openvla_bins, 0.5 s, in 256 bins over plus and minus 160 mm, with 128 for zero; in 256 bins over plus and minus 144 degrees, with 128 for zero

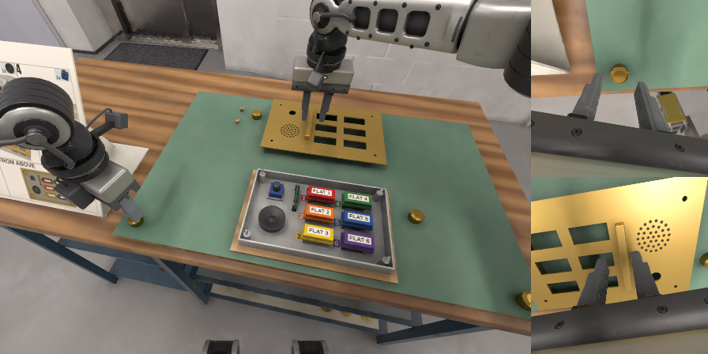R 109 -142 565, 0 60 80, -99 -9 6, 29. L -248 56 440, 0 60 80, 89 37 -28, 40. Base. Head 0 53. Camera 450, 0 -60 -80

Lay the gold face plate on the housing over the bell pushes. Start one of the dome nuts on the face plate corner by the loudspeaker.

126 122 135 128 130 131 67 128 128 128 128 128 128 92 128 128 128 128 128
